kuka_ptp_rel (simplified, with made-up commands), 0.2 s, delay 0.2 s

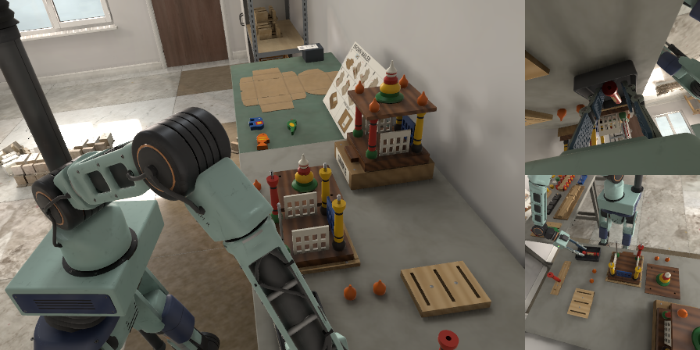R joints 28 57 -3 92 34 68 -158, 442 -90 36, -16 65 -74, -97 -23 0, 41. Torso joints 406. Base. Camera 471 -565 765, -13 82 -55, 99 9 -10

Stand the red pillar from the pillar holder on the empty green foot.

PTP_REL {A1 -2.25, A2 -7.79, A3 -1.04, A4 3.95, A5 -1.92, A6 -1.00, A7 3.47}
GRIP(52.2)
